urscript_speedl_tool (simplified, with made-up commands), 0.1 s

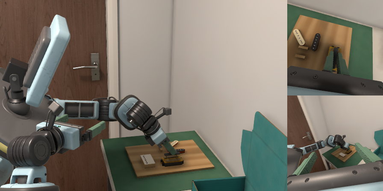R -161 420 920, 43 7 90, 90 -3 -43, 110. L 114 685 1251, 60 79 15, 24 0 -97, 11. Camera 1552, 0 35 94, 100 -1 0

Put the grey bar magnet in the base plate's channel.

right: speedl(in_tool([0.000, 0.000, 0.000, 0.00, 0.00, 0.00]), a=5)
right: rq_move(0)
left: speedl(in_tool([-0.015, 0.001, 0.016, 0.00, 0.00, 0.00]), a=5)
left: rq_move(238)
